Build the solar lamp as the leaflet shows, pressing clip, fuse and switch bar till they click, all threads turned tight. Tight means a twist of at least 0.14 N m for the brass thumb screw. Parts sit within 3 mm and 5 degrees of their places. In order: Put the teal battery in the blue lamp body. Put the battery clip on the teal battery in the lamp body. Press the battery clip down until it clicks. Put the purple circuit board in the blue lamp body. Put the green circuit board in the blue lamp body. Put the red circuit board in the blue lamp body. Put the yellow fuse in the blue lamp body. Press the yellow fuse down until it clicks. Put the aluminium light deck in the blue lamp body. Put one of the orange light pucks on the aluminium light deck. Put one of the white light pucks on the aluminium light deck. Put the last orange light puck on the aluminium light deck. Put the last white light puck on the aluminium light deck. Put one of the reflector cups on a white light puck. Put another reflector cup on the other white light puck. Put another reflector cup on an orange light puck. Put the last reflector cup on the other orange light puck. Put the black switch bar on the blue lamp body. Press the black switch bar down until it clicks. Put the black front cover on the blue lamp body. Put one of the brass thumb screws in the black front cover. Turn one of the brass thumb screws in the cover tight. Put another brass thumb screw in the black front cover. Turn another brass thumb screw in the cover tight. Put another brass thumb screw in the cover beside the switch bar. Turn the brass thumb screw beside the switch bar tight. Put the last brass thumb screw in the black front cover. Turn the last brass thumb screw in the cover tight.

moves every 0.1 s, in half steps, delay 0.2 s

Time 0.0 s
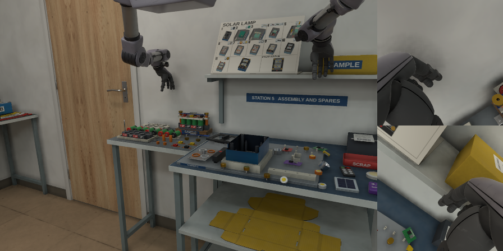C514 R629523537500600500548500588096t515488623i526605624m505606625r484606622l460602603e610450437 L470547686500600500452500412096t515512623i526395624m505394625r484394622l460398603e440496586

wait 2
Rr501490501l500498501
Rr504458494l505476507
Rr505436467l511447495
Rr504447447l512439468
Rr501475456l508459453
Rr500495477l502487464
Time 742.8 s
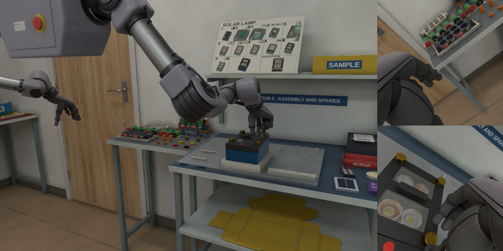C514 R565574514500600501564499577032t515523624i523571626m505570625r489540566l473538559e505526426 L358569577500600500451500413096t515512623i526395624m505394625r484394622l460398603e282500509

R500422500t500488500i501511500m500511500
R500422500t500492500
R500426500
R500452500
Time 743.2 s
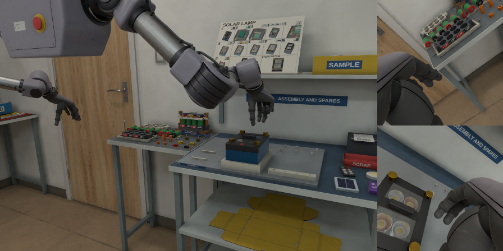C514 R565558514500600501564499577057t515511624i524583626m505583625r489540566l473538559e514515420 L358569577500600500451500413096t515512623i526395624m505394625r484394622l460398603e282500509

hold
R499500502
hold
hold
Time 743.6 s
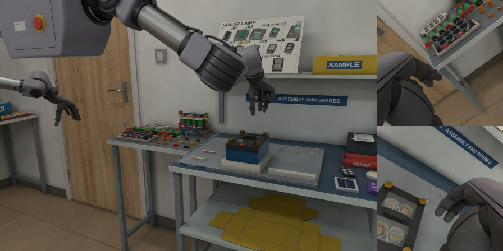C514 R565552514500600501564499577060t515509624i524584626m505584625r489540566l473538559e518508418 L358569577500600500451500413096t515512623i526395624m505394625r484394622l460398603e282500509

hold
hold
hold
hold
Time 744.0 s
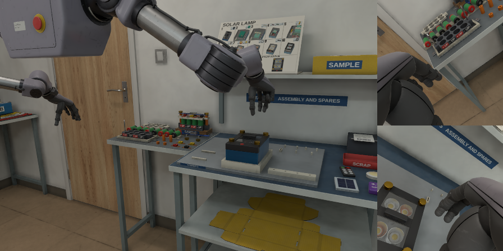C514 R565552514500600501564499577060t515509624i524584626m505584625r489540566l473538559e518508418 L358569577500600500451500413096t515512623i526395624m505394625r484394622l460398603e282500509

hold
hold
hold
hold
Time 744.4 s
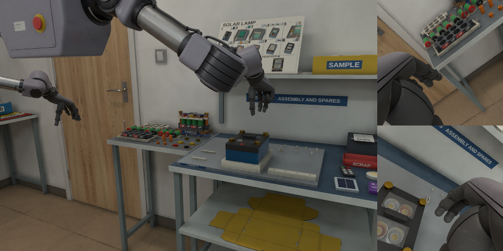C514 R565552514500600501564499577060t515509624i524584626m505584625r489540566l473538559e518508418 L358569577500600500451500413096t515512623i526395624m505394625r484394622l460398603e282500509

hold
hold
hold
hold
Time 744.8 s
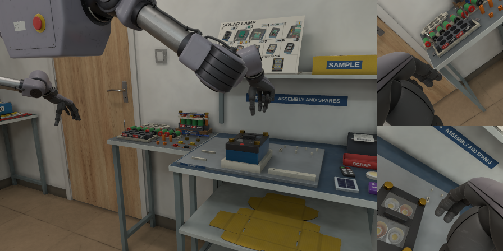C514 R565552514500600501564499577060t515509624i524584626m505584625r489540566l473538559e518508418 L358569577500600500451500413096t515512623i526395624m505394625r484394622l460398603e282500509

done
